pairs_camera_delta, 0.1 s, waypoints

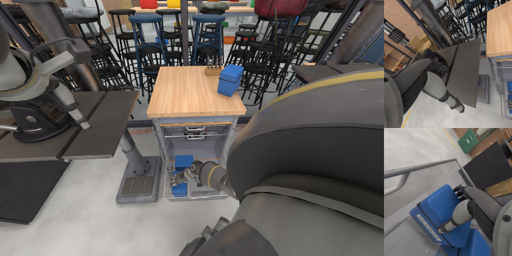R -61 342 791, 0 60 80, -97 19 -14, 81, tips 6 3 105, 18 110 90, 2 103 100, -13 99 97, -26 105 71. L -246 -30 279, 3 61 79, 70 55 -45, 81, tips 13 10 103, 18 -89 104, 3 -90 105, -11 -90 102, -24 -88 86. Head -48 47. Camera 1258, 0 -68 -73

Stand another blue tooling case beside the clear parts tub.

R: position x=+0 y=+4 z=+4 rotation rx=+0.2 ry=-0.1 rz=+0.1 grip=-4 thumb thumb_x=-3 thumb_y=+21 thumb_z=+0 index index_x=-1 index_y=-1 index_z=+0 middle middle_x=+1 middle_y=-15 middle_z=+4 ring ring_x=+2 ring_y=-15 ring_z=+4 little little_x=+0 little_y=+1 little_z=-1 | L: position x=+0 y=+0 z=+0 | head pan=+0.1 tilt=+0.2
